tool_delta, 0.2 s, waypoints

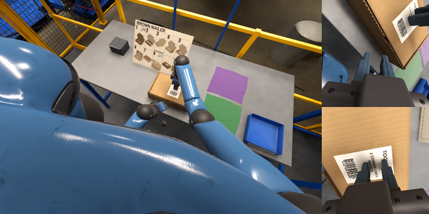R 107 722 466, 0 100 1, 40 -1 92, 27. L 16 707 304, 39 80 46, 82 -53 23, 25. Base. Camera 814, 0 92 40, 100 0 0

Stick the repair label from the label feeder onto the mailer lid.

R500499505501500500500 L493489498506493514504 B500500500
